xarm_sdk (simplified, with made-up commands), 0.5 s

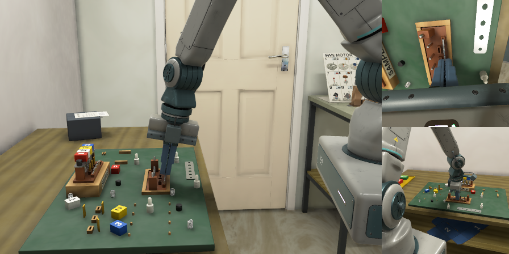R 529 -9 48, 18 3 -98, -96 -20 -19, 1. Base. Camera 347 778 354, 15 -96 -25, -99 -15 0
arm.set_servo_cartesian([528.7, -8.5, 48.2, -169.2, -0.3, -78.0])
arm.set_gripper_position(9)
base.move(0.0, 0.0, 0.0)

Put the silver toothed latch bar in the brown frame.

arm.set_servo_cartesian([533.6, -8.4, 42.2, -179.5, -0.1, -77.9])
arm.set_gripper_position(3)
base.move(-0.2, 0.0, 0.0)
